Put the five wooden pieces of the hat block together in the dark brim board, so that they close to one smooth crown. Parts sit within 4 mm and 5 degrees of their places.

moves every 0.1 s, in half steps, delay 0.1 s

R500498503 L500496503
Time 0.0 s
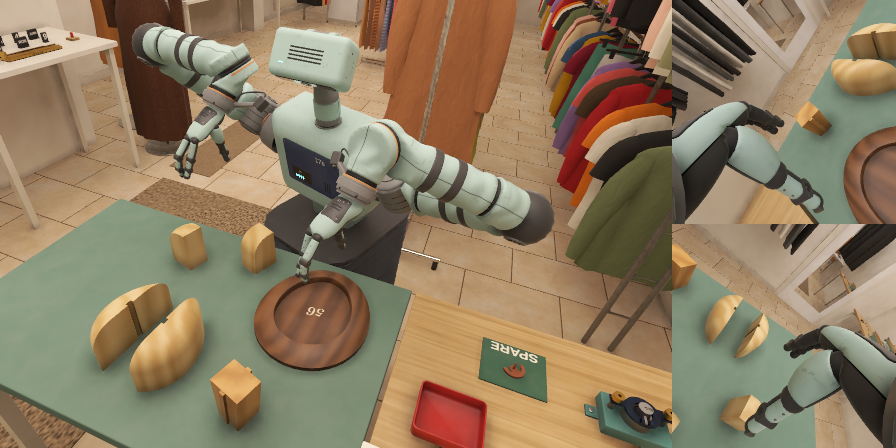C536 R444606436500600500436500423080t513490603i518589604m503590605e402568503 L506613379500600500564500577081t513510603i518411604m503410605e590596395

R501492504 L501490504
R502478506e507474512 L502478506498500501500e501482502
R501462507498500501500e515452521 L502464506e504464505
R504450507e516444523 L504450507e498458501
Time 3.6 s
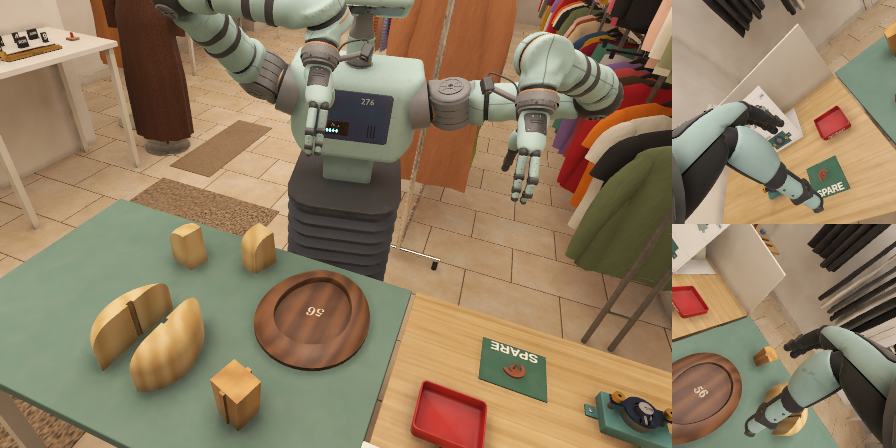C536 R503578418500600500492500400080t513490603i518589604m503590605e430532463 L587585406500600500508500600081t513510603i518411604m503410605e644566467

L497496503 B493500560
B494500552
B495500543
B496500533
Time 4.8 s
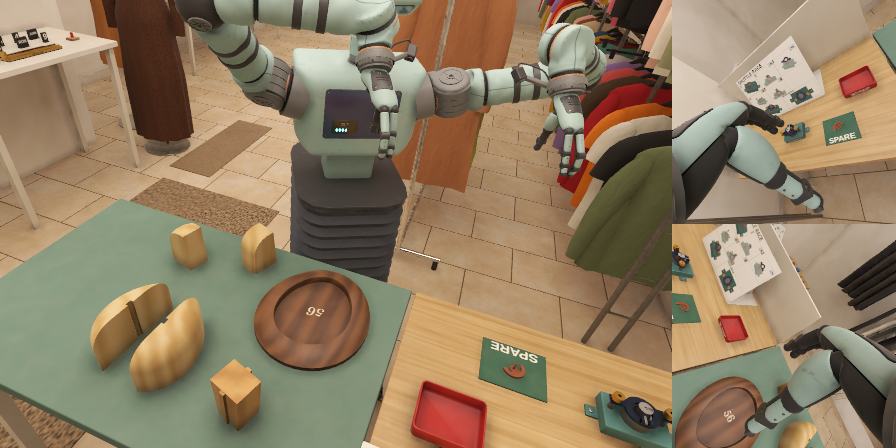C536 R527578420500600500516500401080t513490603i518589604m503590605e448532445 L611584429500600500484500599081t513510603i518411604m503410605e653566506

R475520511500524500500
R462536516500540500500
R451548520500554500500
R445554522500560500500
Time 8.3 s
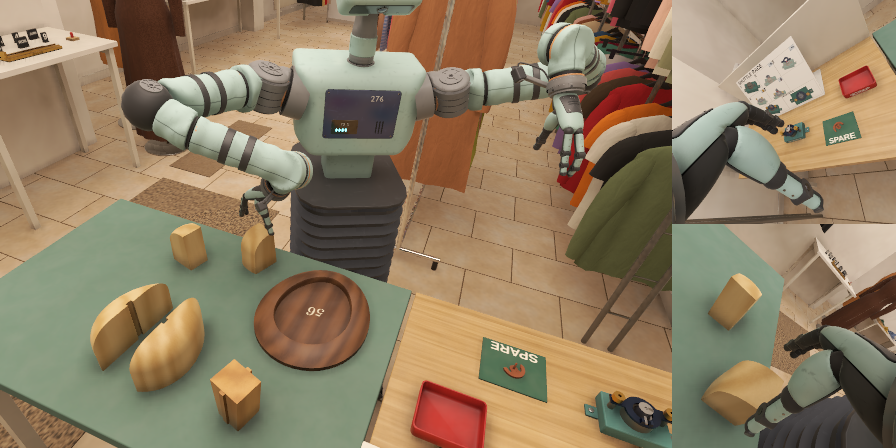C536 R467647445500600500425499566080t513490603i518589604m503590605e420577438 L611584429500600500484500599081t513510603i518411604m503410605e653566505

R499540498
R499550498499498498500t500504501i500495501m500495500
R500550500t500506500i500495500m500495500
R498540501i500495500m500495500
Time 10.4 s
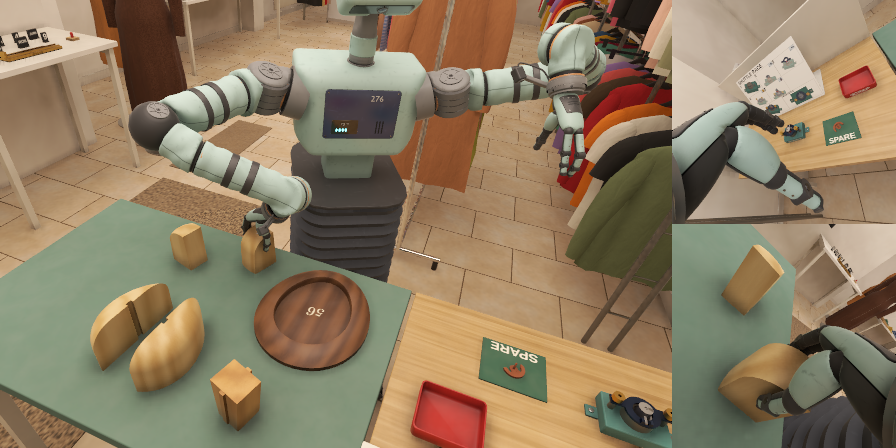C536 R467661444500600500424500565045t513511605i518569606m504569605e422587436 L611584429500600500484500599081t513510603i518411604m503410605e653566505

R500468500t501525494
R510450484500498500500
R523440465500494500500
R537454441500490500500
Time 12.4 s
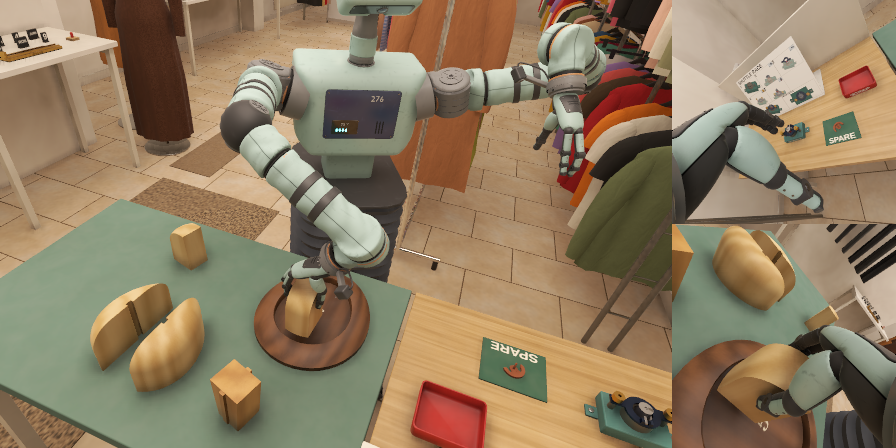C536 R498651391500600500407500537045t513510604i517568605m503568605e468577423 L611584429500600500484500599081t513510603i518411604m503410605e653565506

R500510503500498500500
R497516503
R497520503500498500500
R497518503
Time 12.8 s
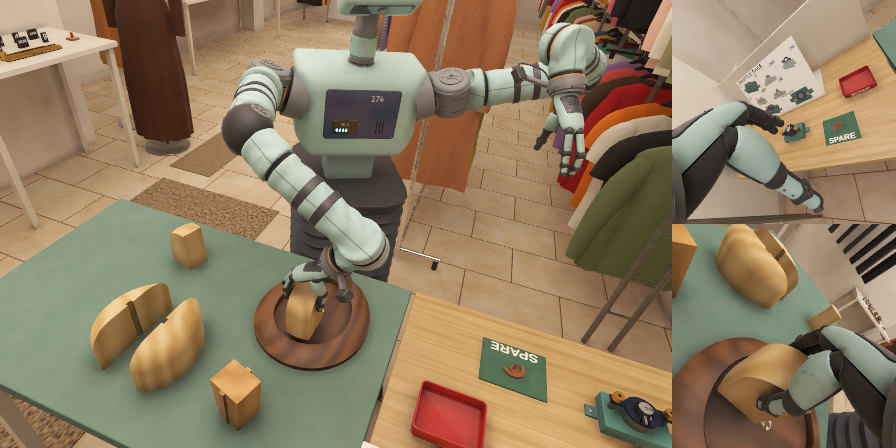C536 R499654391500600501407500536045t513510604i517568605m503568605e468579423 L611584429500600500484500599081t513510603i518411604m503410605e653566506

R497516503
R497512503
R498506501
R498502501
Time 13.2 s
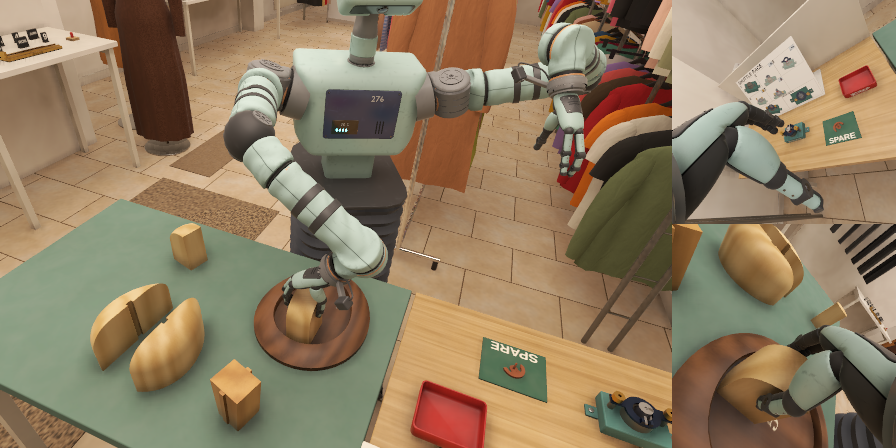C536 R499658391500600501406500535045t513510604i517568605m503568605e469582423 L611584429500600500484500599081t513510603i518411604m503410605e653566506

hold
hold
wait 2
R495496504
hold
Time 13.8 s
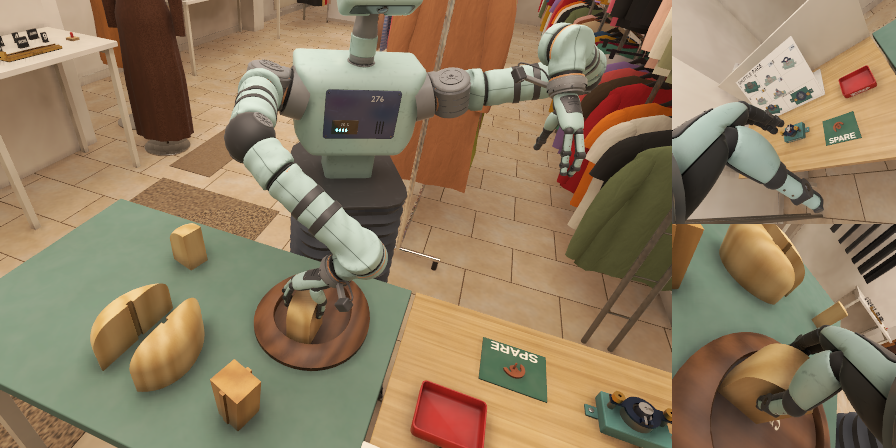C536 R499659391500600501406500535045t513510604i517568605m503568605e469582423 L611584429500600500484500599081t513510603i518411604m503410605e653566506

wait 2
Rt500513498i500492499m500495499
R497496503t500499500i500499500m500499500
Ri500501500m500501500
R498492501t500499500i500502500m500502500
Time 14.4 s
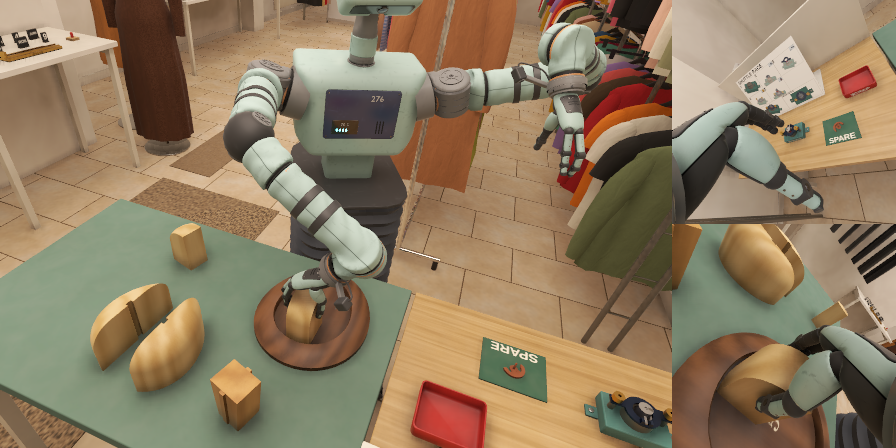C536 R498659391500600501406500535048t513508604i517568605m503568606e469582423 L611584429500600500484500599081t513510603i518411604m503410605e653566506

R498472501t500499500i500503500m500503500
R495450504t500499500i500503500m500503500e488474502
R486434509498506501500t500493500i500508500m500508500
R476430518498516501500t500488500i500513500m500513500
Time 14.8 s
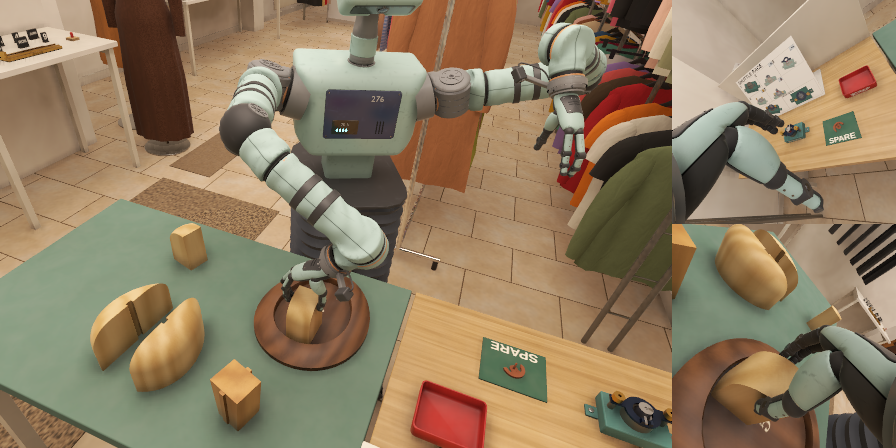C536 R498653391500600500406500535052t513506604i517571605m503571605e467579423 L611584429500600500484500599081t513510603i518411604m503410605e653565506

R453452537496534501500t500486500i500514500m500515500
R430480553493550504500m500510500
R417494559492556506500t500496500
R415500560494558508500
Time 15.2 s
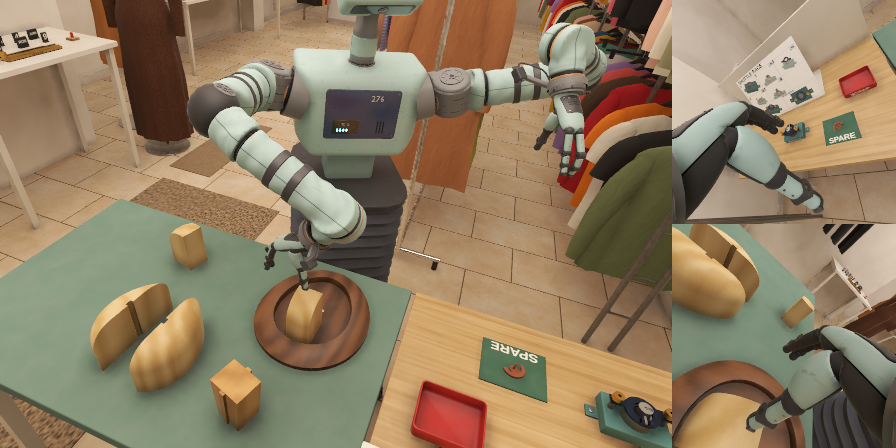C536 R486643400497600495421501561080t513492604i517587605m503587606e454572425 L611584429500600500484500599081t513510603i518411604m503410605e653566506

R416502562495560509500
R419502562496560511500
R419502562496558511500
R419500562496560511500
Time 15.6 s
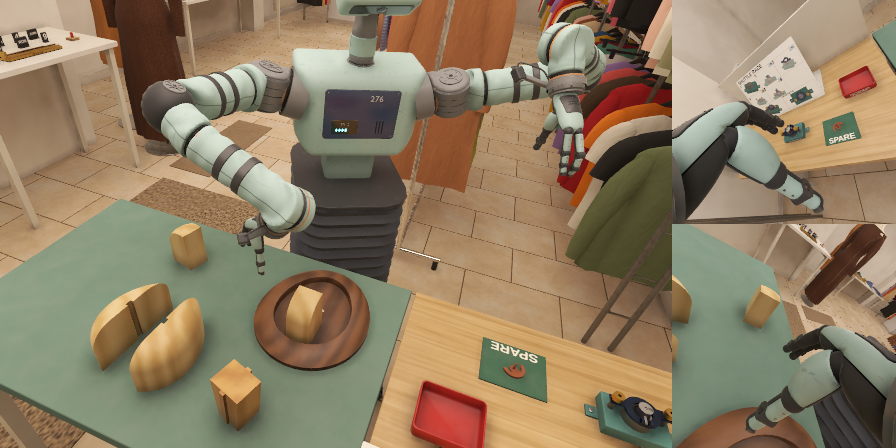C536 R468643413488599493455501589080t513492604i517587605m503587606e432574431 L611584429500600500484500599081t513510603i518411604m503410605e653566506

R418500561499560511500
R418502561500558513500
R418502561502558512500
R419502559502558512500
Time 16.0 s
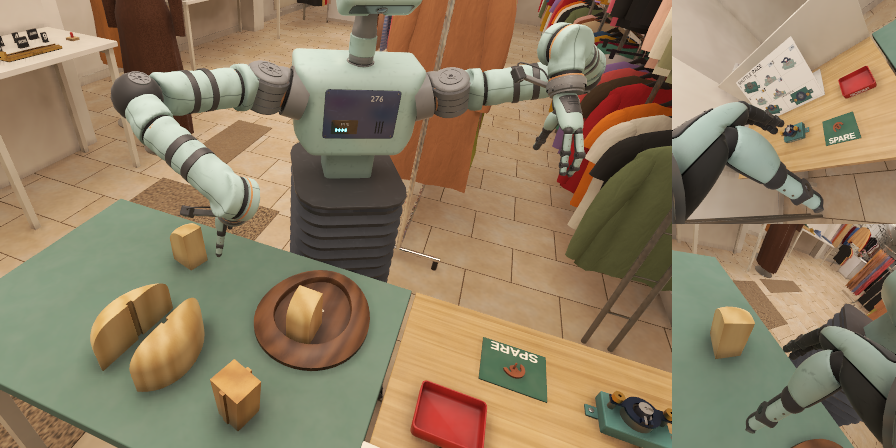C536 R449644426477597499499501600080t513492604i517587605m503587606e413576444 L611584429500600500484500599081t513510603i518411604m503410605e653566506

R420500557502558512500
R420500557505558512500
R429504552506552510500
R441510544505544509500
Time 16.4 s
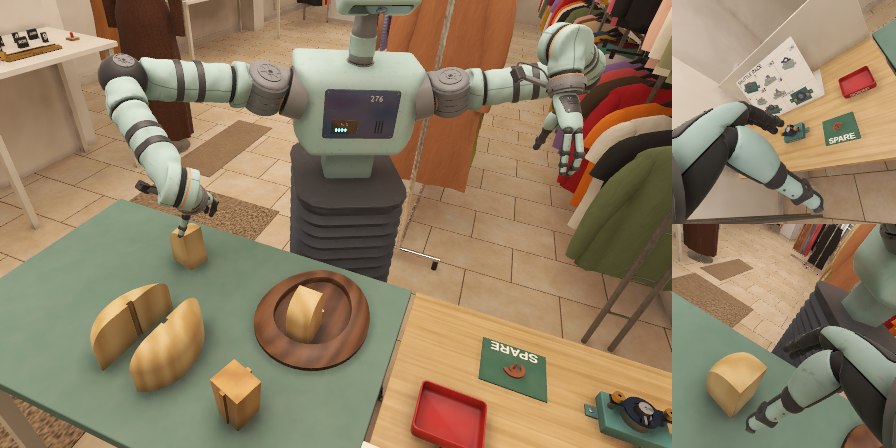C536 R431644439472595513543500590080t513492604i517587605m503587606e399574462 L611584429500600500484500599081t513510603i518411604m503410605e653566506

R462512529504528505500
R482512513501512502500
R494506505
hold
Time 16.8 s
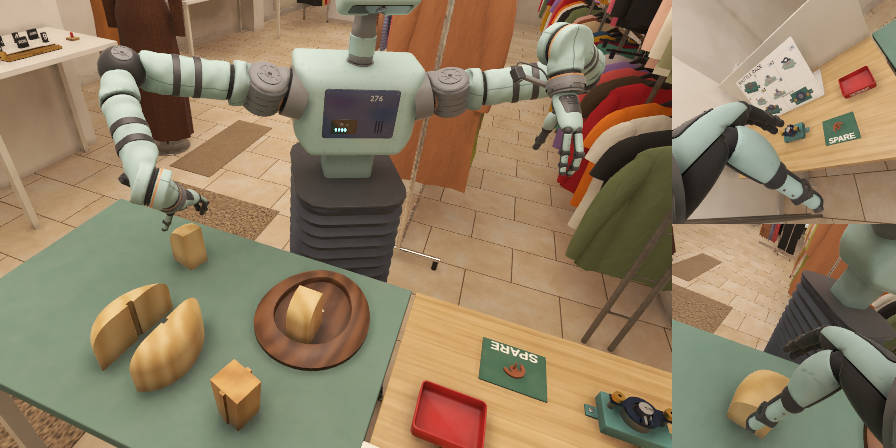C536 R424647444472594520558500581080t513492604i517587605m503587606e396572471 L611584429500600500484500599081t513510603i518411604m503410605e653566505

hold
hold
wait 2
R503498500
hold
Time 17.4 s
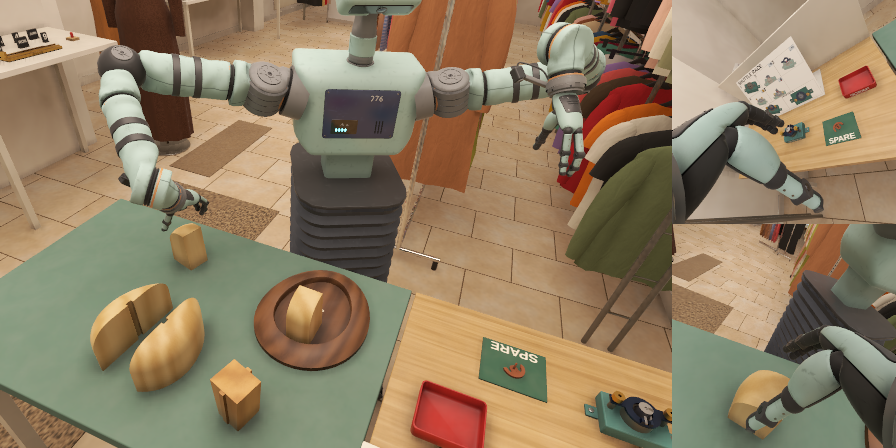C536 R424647444472594520558500581080t513492604i517587605m503587606e396572471 L611584429500600500484500599081t513510603i518411604m503410605e653566505

hold
hold
R501514502t500506500i500494500m500496499
R501532502
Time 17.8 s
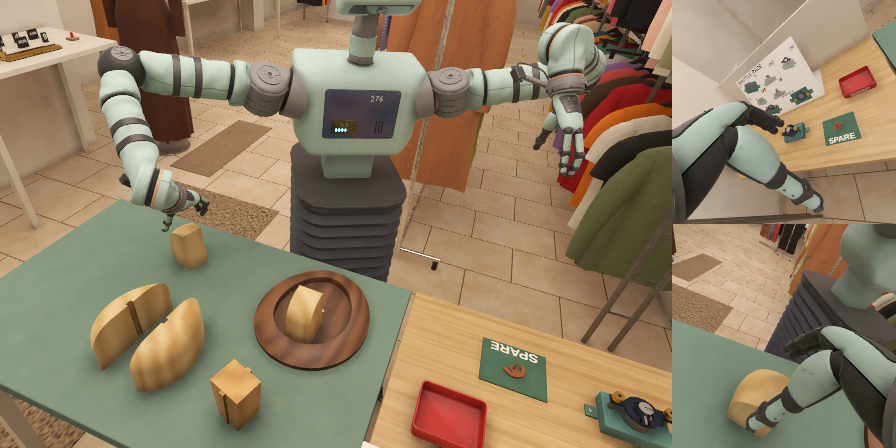C536 R424647444472594520558500581080t513492604i517587605m503587606e396572470 L611584429500600500484500599081t513510603i518411604m503410605e653566505

R501540502t500506500i500495500m500496500
R501542502t500505500i500495500m500495500
R501534502t500506500i500494500m500494500
R500522503t500506500
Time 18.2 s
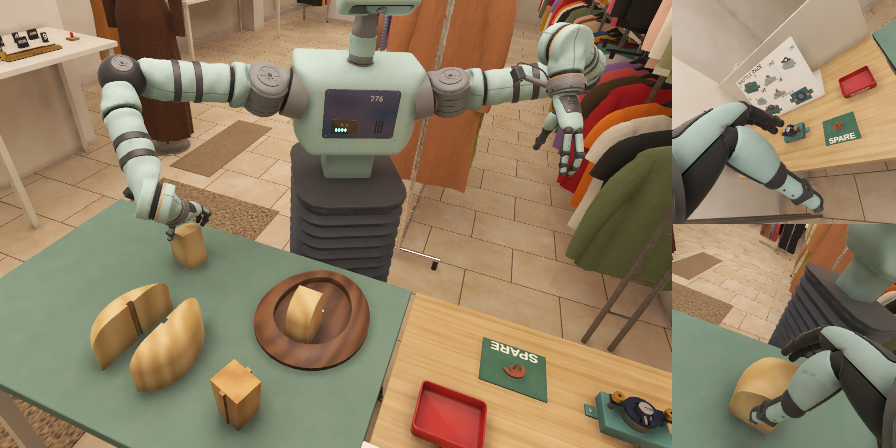C536 R424656444472594520558500581069t513499604i517580605m503582605e397577467 L611584429500600500484500599081t513510603i518411604m503410605e653566505

Rt500506500i500495500m500495500
R500500503t500506500i500495500m500495500
Rt500505500i500495500m500495500
Rt500505500i500495500m500495500
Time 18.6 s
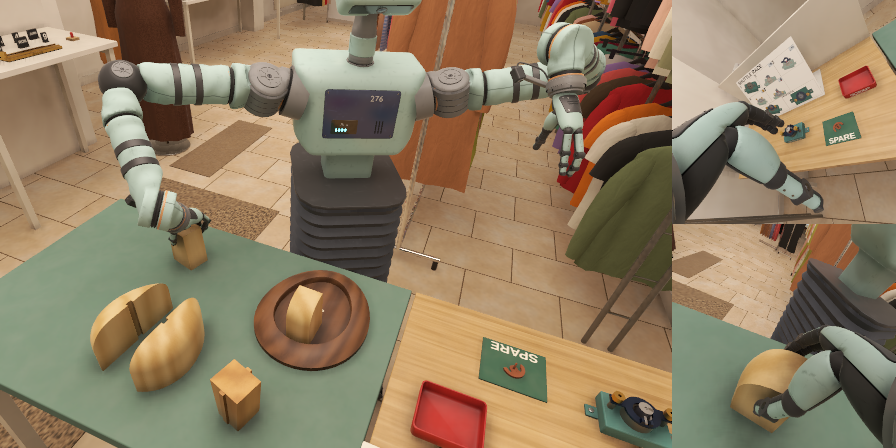C536 R424660444472594520558500581057t513505604i517574605m503576605e397578466 L611584429500600500484500599081t513510603i518411604m503410605e653566505

Rt499500500i500495500m500495500
Rt500499500i500498500m500495500
Ri501500500m500495500
Rm500495500
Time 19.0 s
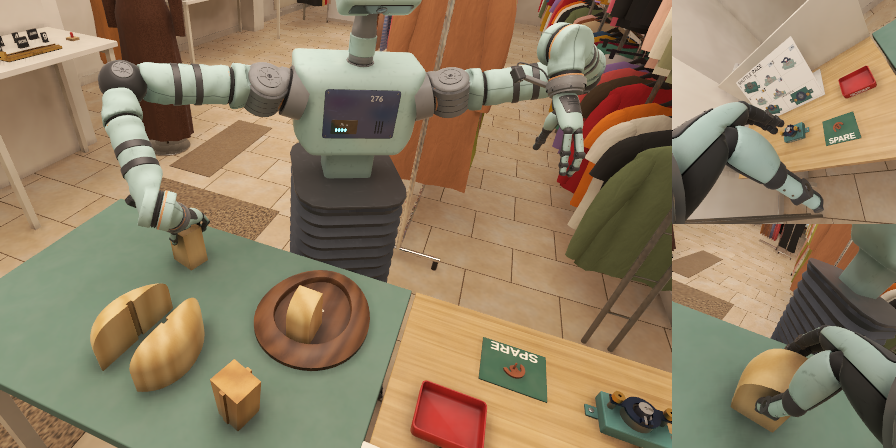C536 R424660444472594520558500581050t513507604i517569605m503570605e397578466 L611584429500600500484500599081t513510603i518411604m503410605e653566505

Rt500510500i500494500m500498500
Rt501520498i499488499m500496499
Rt501528495i499484497m500494498
Rm500493498
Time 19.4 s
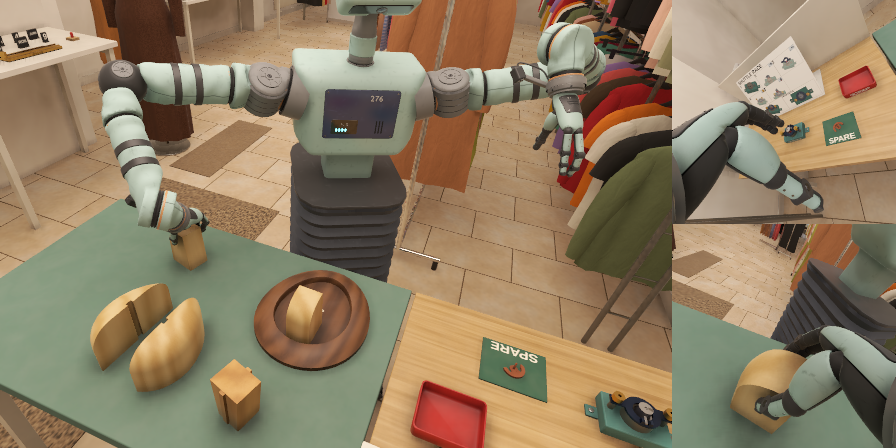C536 R424660444472594520558500581046t513509605i518568605m503568605e397578466 L611584429500600500484500599081t513510603i518411604m503410605e653566505

R501494502t502526495i500483497m500491498
R501482502500502500500
R510468499500504500500
R538464489500516500500
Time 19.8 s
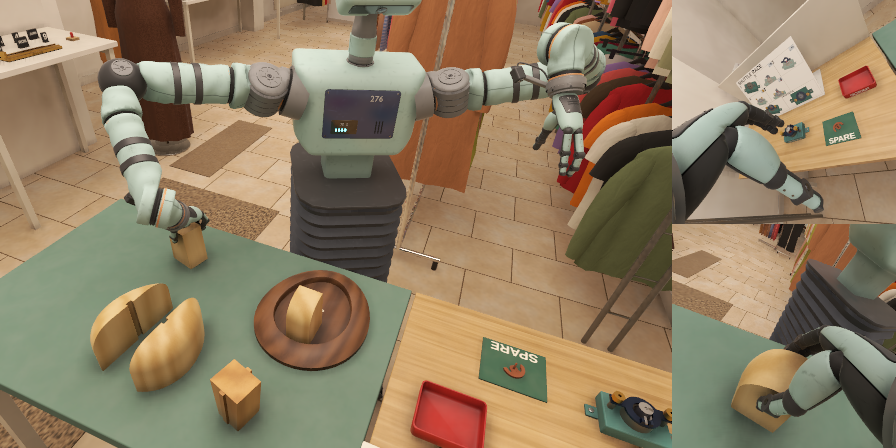C536 R424658444472594520558500581045t512510605i518568605m503568605e397577467 L611584429500600500484500599081t513510603i518411604m503410605e653566505

R567466481500530500500
R585474474500538500500
R593482472500544500500
R599486469500546500500
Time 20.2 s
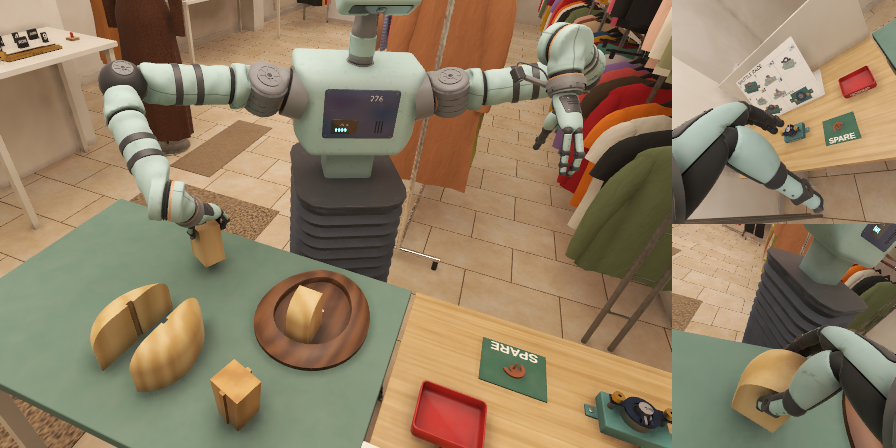C536 R440651439477594526576500565045t512510605i518568605m503568605e398578464 L611584429500600500484500599081t513510603i518411604m503410605e653566505

R599488469499546498500
R599488469499548498500
R601490471499548498500
R602490470499548498500
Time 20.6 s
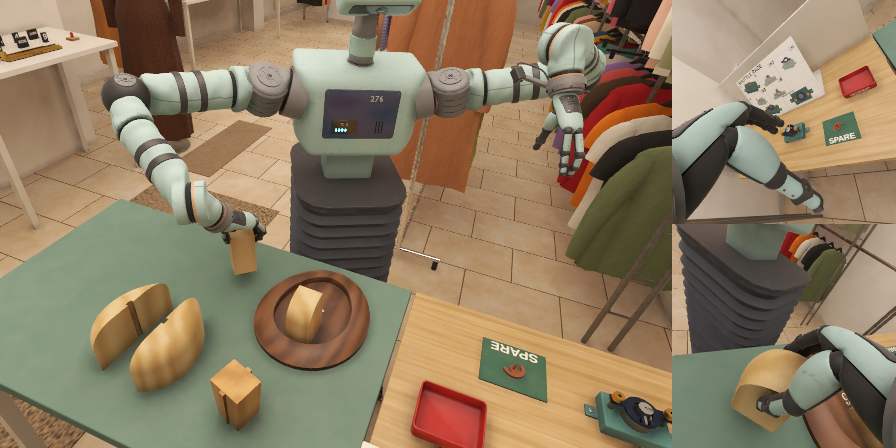C536 R462649432487594532594501534045t512510605i518568605m503568605e401582458 L611584429500600500484500599081t513510603i518411604m503410605e653566505

R602490470499548498500
R599490469499546498500e526514465
R598492471499544498500e530514464
R595494473499544498500e535516463
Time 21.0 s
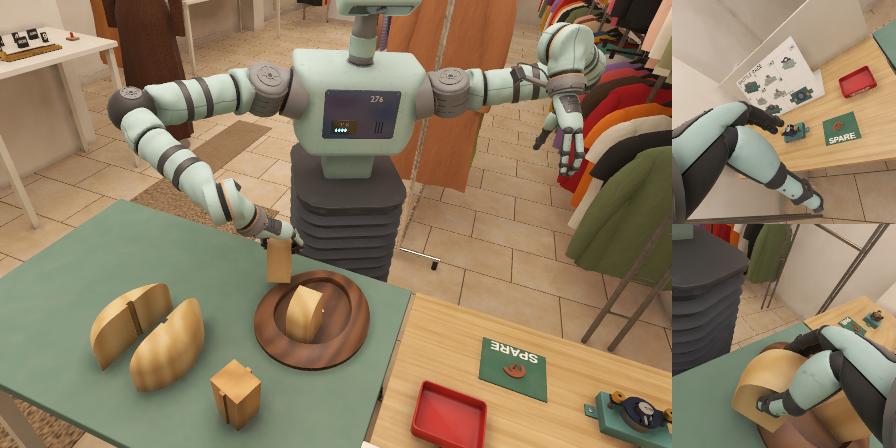C536 R485648425499594535600501500045t512510605i518568605m503568605e406586450 L611585429500600500484500599081t513510603i518411604m503410605e653566505

R588494474499542498500e531508466
R580498477499538498500
R567500481497532497500
R545504488497522497500
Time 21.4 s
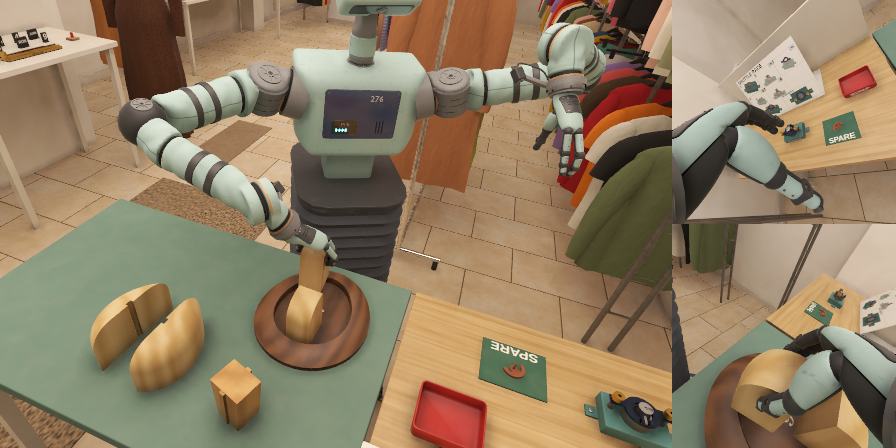C536 R504648419509594534596501471045t512510605i518568605m503568605e414588442 L611584429500600500484500599081t513510603i518411604m503410605e653566505

R523506496499512498500
R507504499
hold
hold
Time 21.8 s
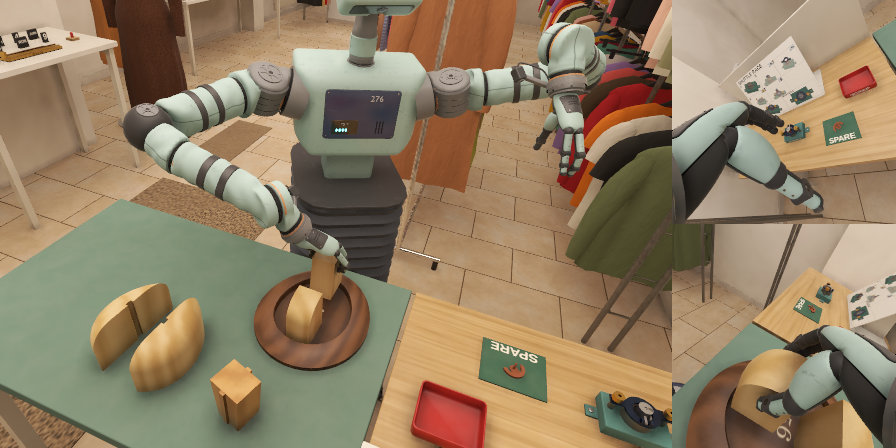C536 R509649417513594532593500463045t512510605i518567605m503568605e417589440 L611584429500600500484500599081t513510603i518411604m503410605e653566506

hold
R500502503498500501500
R500510503
R500516503
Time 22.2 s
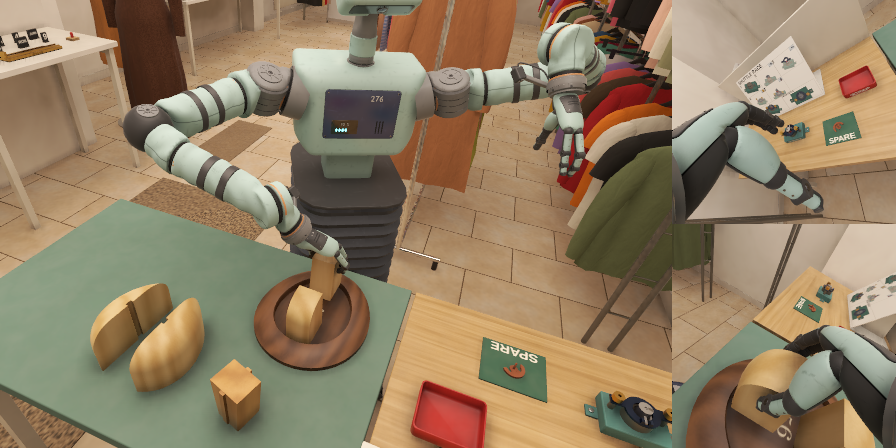C536 R509650418512594532593500463045t512510605i518568605m503568605e417590439 L611584429500600500484500599081t513510603i518411604m503410605e653566506

R500520503
R498518501
R498516501
R500510503
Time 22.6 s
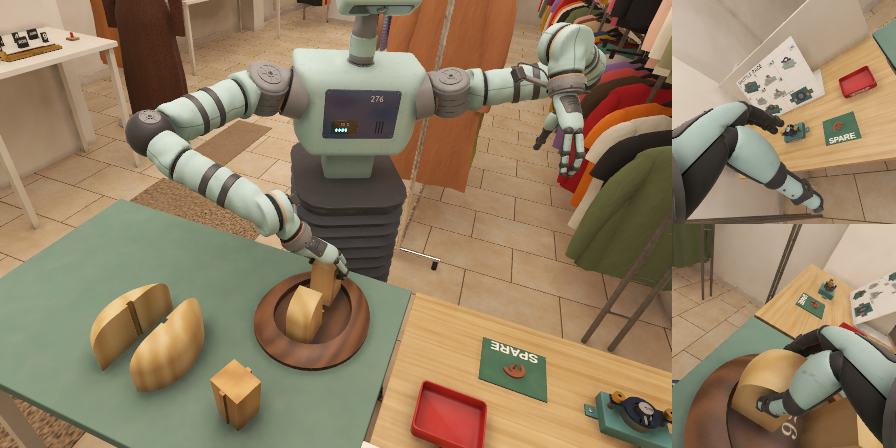C536 R509655417512594532593500463045t512510605i518567605m503568605e418592439 L611584429500600500484500599081t513510603i518411604m503410605e653566506

R500504503
hold
hold
Rt501520497i499487498m501493499
R498498501501500502500t500507500i500496500m500498500
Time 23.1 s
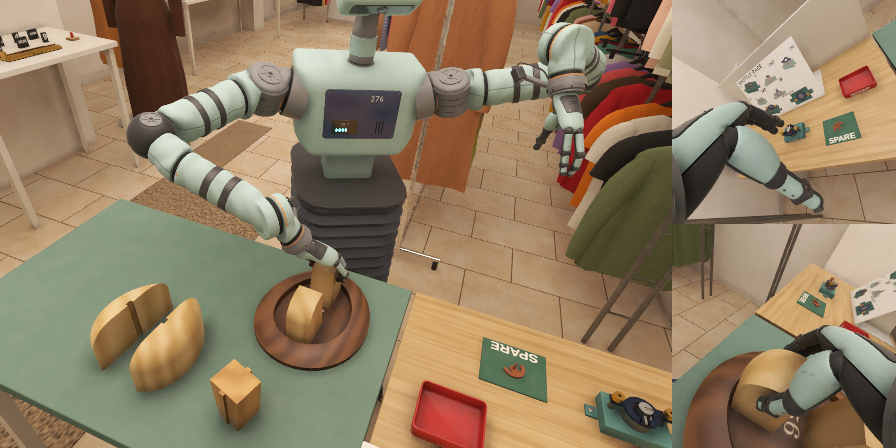C536 R509657418512594532593500463045t512510605i518568605m503568605e418593439 L611584429500600500484500599081t513510603i518411604m503410605e653566506

Rt500499500i500501500m500501500
R500494503t500499500
R500474503t500499500i500502500m500502500
R498450501t500498500i500502500m500503500
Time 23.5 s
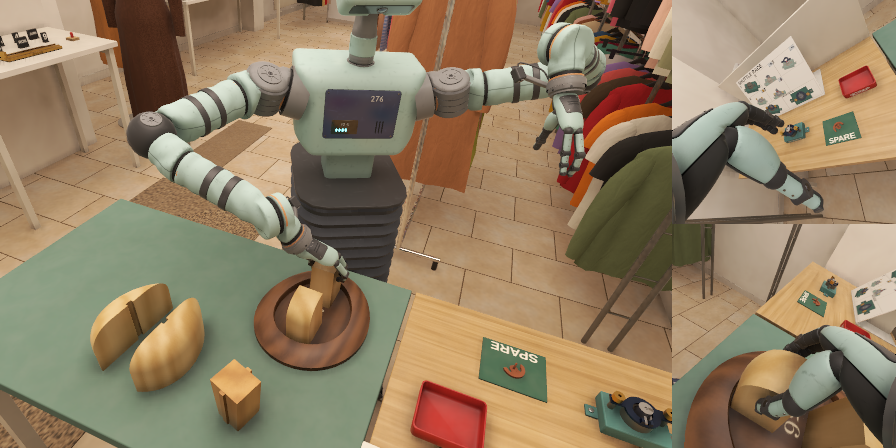C536 R509656418512594532593501463049t512507605i518569605m503570605e418593439 L611584429500600500484500599081t513510603i518411604m503410605e653566506

R492432499497500500500t500495500i500506500m500506500
R482424491t501490500i500511500m500511500
R455444475494500502500t501487499i500515500m500515500
R430468457491500505500t500489499i500509500m500511500
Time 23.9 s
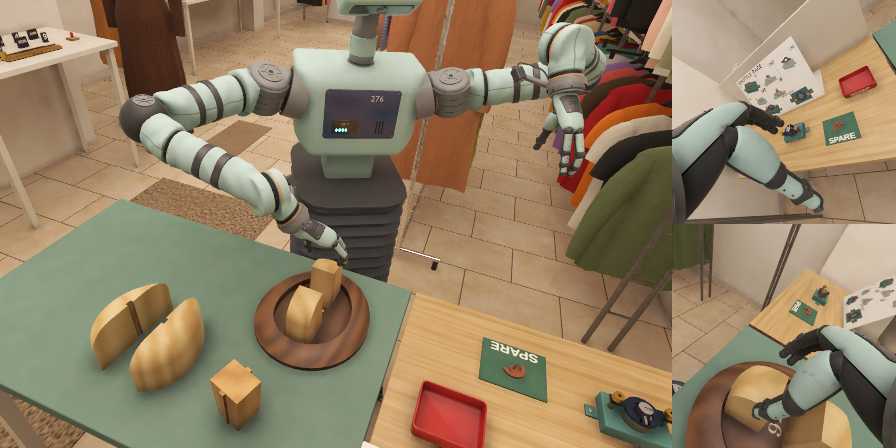C536 R506642416512595530593500463065t513500605i518578606m503578605e416586441 L611584429500600500484500599081t513510603i518411604m503410605e653566506

R415488448490502503500i500506499
R411500446488502505500
R410506445488500505500
R411506446488500505500
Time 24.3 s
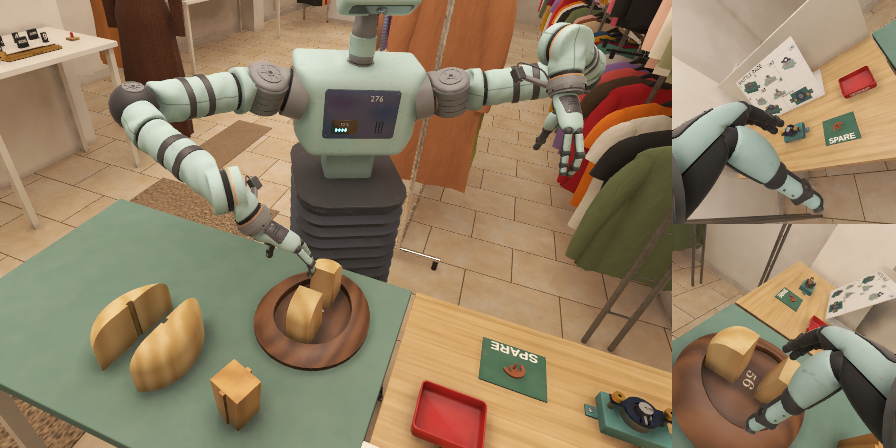C536 R490640405509597523593500462080t512492604i518586605m503586605e409582447 L611584429500600500484500599081t513510603i518411604m503410605e653566506

R411506446487500506500
R411504446487502506500
R413504445487502506500
R413504445487500506500
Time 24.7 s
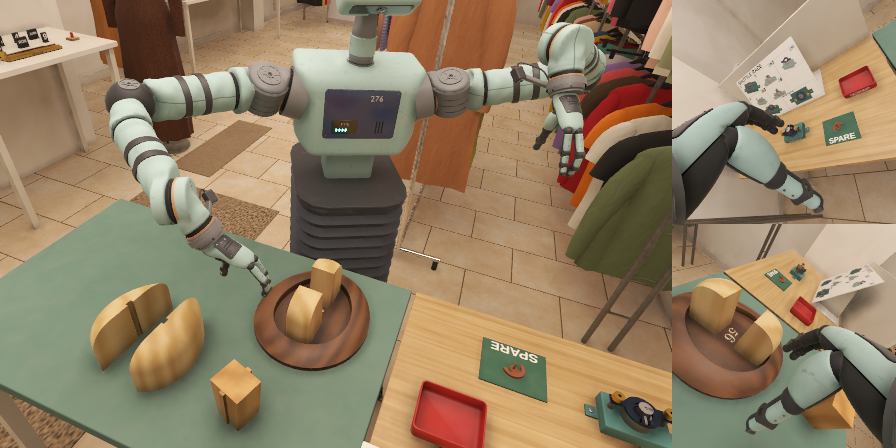C536 R467642390506599513592500461080t512492604i518587605m503586605e405583452 L611584429500600500484500599081t513510603i518411604m503410605e653566506

R411506446488500507500
R414508447488502507500
R425510453488502505500
R438512463491500505500
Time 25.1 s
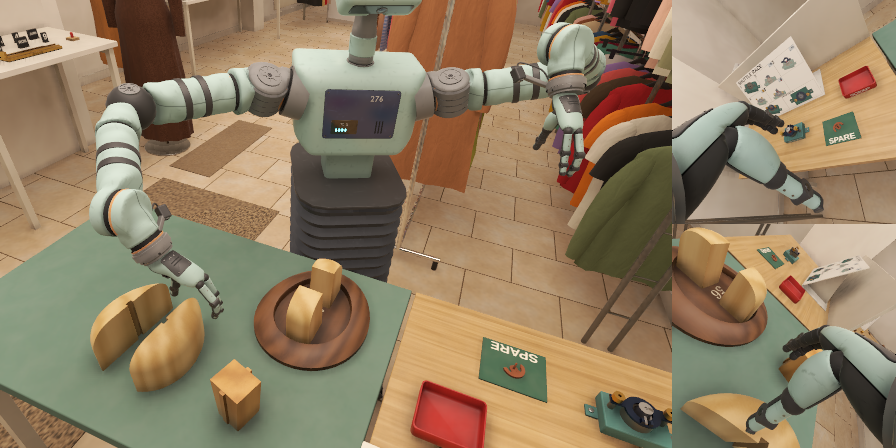C536 R448644378502600504592500461080t512492604i518587605m503586605e405585451 L611584429500600500484500599081t513510603i518411604m503410605e653566506

R461512478494500505500
R484512490
R496506498
hold
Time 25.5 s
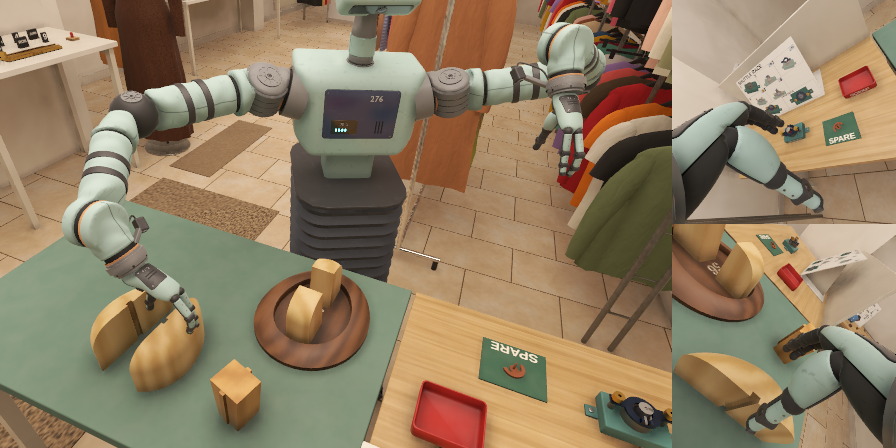C536 R440647373500600501592500461080t512492604i518587605m503586605e407588449 L611584429500600500484500599081t513510603i518411604m503410605e653566506

hold
hold
hold
R501518502497500500500t500508501i500493501m500495500
R501542502
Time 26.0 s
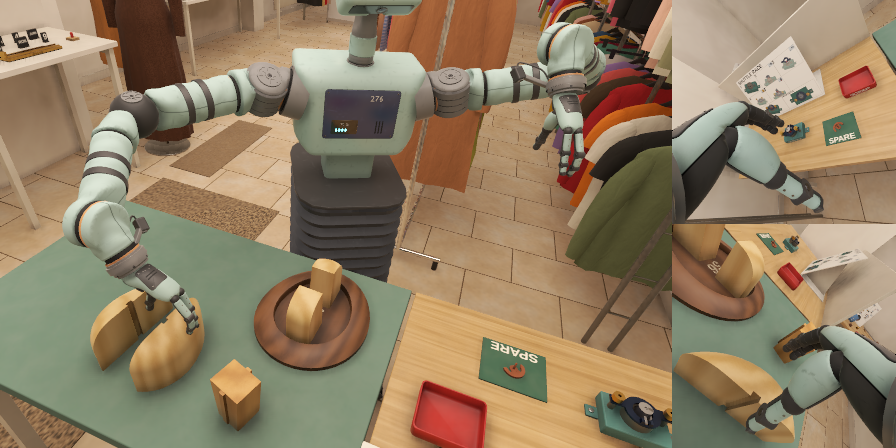C536 R440647373500600501592501461080t512492604i518587605m503586605e407588449 L611584429500600500484500599081t513510603i518411604m503410605e653566506

R501554502i500494500m500495500
R501554502t500504500i500496500m500495500
R500544503t500503500i500496500m500495500
R501528504t500503500i500495500m500495500
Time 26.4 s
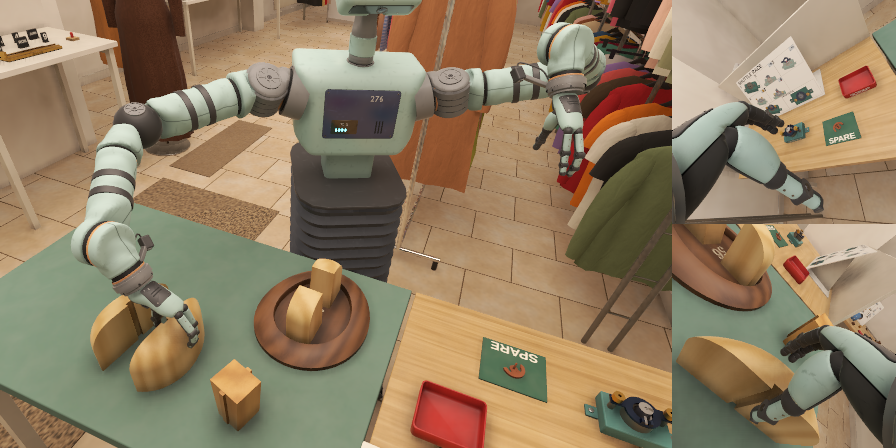C536 R441659373500600500592500461067t512500605i518579605m503580605e408594448 L611584429500600500484500599081t513510603i518411604m503410605e653566506

R503512503t500504500i500495500m500495500
Ri500495500m500495500
Rt500503500i500495500m500495500
Rt500503500i500495500m500495500
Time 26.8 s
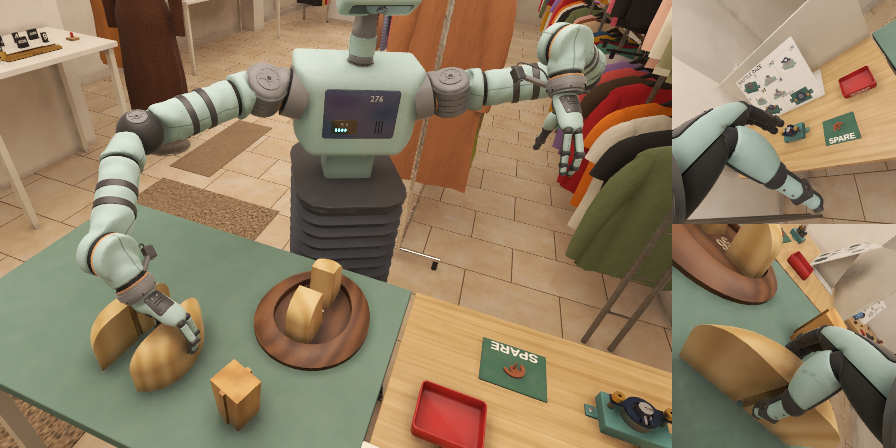C536 R441663373500600500592500461057t512504605i518573605m503574605e409596448 L611584429500600500484500599081t513510603i518411604m503410605e653566506

Rt500503500i500495500m500495500
Rt500503500i500501500m500495500
Rt500503500m500501500
Rt500504500m500501500
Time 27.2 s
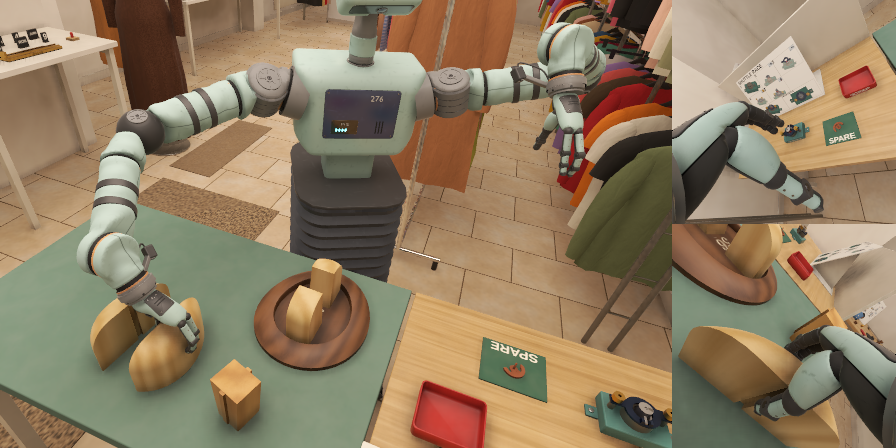C536 R441663373500600500592500461050t512507605i518570605m503569605e409596448 L611584429500600500484500599081t513510603i518411604m503410605e653566506

hold
Rt500504500
Rt500504500
Rt500504500
Rt500504500
Rt500504500
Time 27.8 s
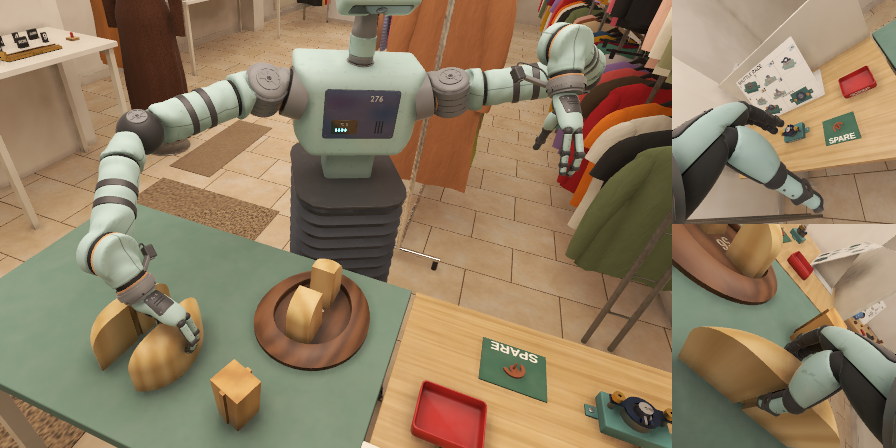C536 R441663373500600500592500461046t513512605i518572605m503570605e409596448 L611584429500600500484500599081t513510603i518411604m503410605e653566506

Rt500500499
Rt501509499i499494500m500496500
Rt501518496i499488499m500493499
Rt502524494i499484498m500491498
hold
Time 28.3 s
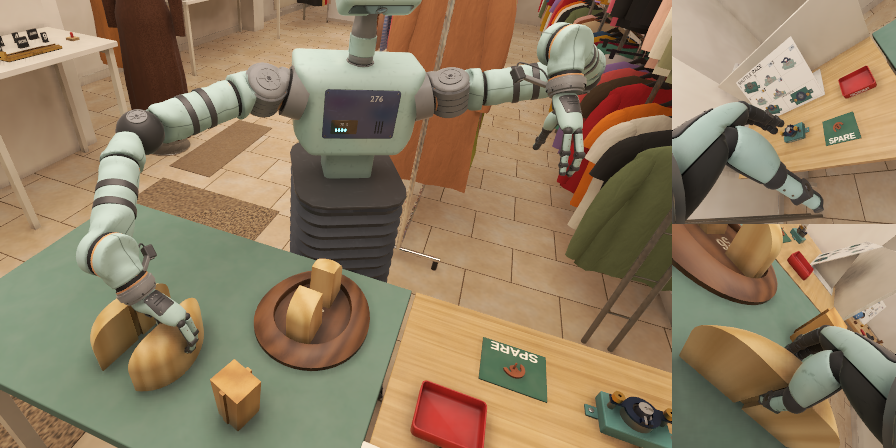C536 R441663373500600500592500461041t513515604i518569605m503569605e409596448 L611584429500600500484500599081t513510603i518411604m503410605e653566506

Rt501524494i500484498m501489498
hold
R500494503
R500482503t501524493
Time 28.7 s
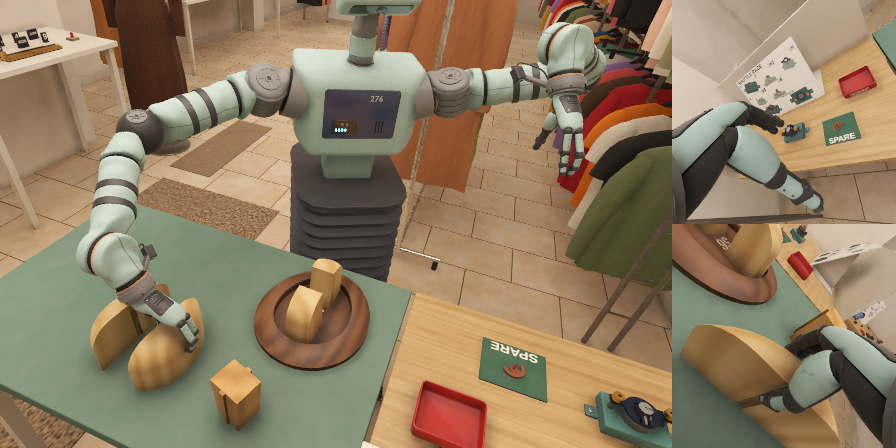C536 R441663373500600500592500461040t513516604i518568605m503568605e409596448 L611584429500600500484500599081t513510603i518411604m503410605e653566506

R503464503
R508438504
R516416507
R533412512
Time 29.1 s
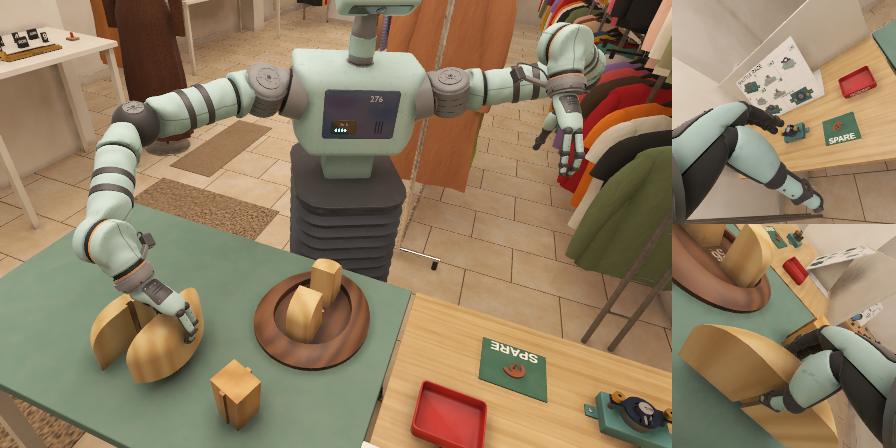C536 R441656373500600500592500461040t513516604i518568606m503569605e408592449 L611584428500600500484500599081t513510603i518411604m503410605e653566506

R551418517
R568430519e503460497
R580442521
R591454525
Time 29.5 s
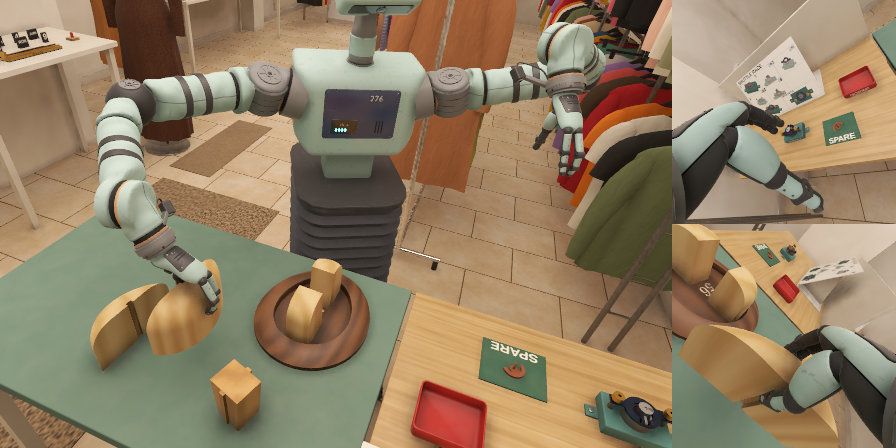C536 R452639376500600499592500461040t513516604i518568606m503569605e406582451 L611584429500600500484500599081t513510603i518411604m503410605e653565506

R597464529502498499500
R600470529
R602474529
R604476531
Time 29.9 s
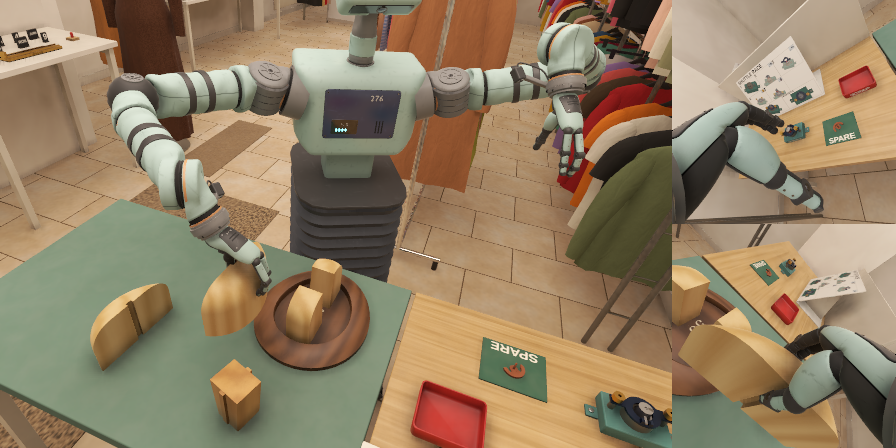C536 R476631382499600500592500461040t513516604i518568606m503569605e409578447 L611584429500600500484500599081t513510603i518411604m503410605e653565506

R602476529
R602478529499498498500
R601480530
R595490530
